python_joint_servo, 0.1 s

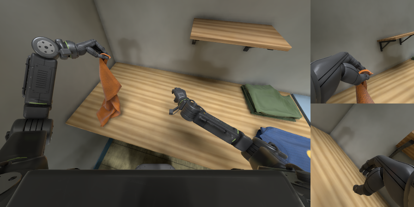R joints 24 41 -52 119 -12 -57 63, 530 -118 136, 49 7 -87, 86 13 50, 36, tips 13 15 104, 18 64 105, 3 64 105, -10 64 102, -23 66 92. L joints 42 43 -11 92 90 -65 -1, 592 233 365, 14 -65 -75, -84 33 -44, 0, tips 16 -32 104, 19 -43 106, 2 -40 106, -11 -39 102, -23 -40 92. Torso joints 783. Base. Head 0 55. Camera 126 1 642, 57 0 -82, 0 -100 0
right.servo_j([0.418, 0.707, -0.914, 2.068, -0.218, -0.998, 1.099])
right.gripper.move(0.036)
right.move_thumb(0.013, 0.015, 0.104)
right.move_index(0.018, 0.064, 0.105)
right.move_middle(0.003, 0.064, 0.105)
right.move_ring(-0.010, 0.064, 0.102)
right.move_little(-0.023, 0.066, 0.092)
left.servo_j([0.739, 0.758, -0.197, 1.613, 1.568, -1.138, -0.016])
left.gripper.move(0.000)
left.move_thumb(0.016, -0.032, 0.104)
left.move_index(0.019, -0.043, 0.106)
left.move_middle(0.002, -0.040, 0.106)
left.move_ring(-0.011, -0.039, 0.102)
left.move_little(-0.023, -0.040, 0.092)
torso.move(0.783)
base.move(0.000, 0.000, 0.000)
head.move(0.001, 0.962)

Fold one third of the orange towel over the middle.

right.move_thumb(0.012, 0.015, 0.105)
left.servo_j([0.830, 0.718, -0.184, 1.582, 1.633, -1.175, -0.017])
left.move_thumb(0.017, -0.062, 0.089)
left.move_index(0.016, -0.025, 0.097)
left.move_middle(0.005, -0.031, 0.101)
left.move_ring(-0.011, -0.038, 0.102)
